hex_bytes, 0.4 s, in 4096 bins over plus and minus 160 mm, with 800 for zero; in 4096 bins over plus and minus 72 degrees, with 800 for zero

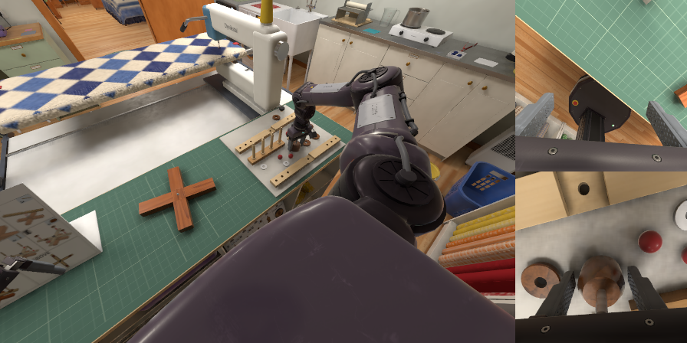R 194 632 615, 0 100 -1, -87 -1 -49, 62. L -420 395 -17, 0 100 0, 28 0 96, 110. Base. Head -44 54. Camera 658, 0 81 58, 100 0 0

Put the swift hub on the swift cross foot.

8068028098047F8800A45800800800800800800000800800800800800
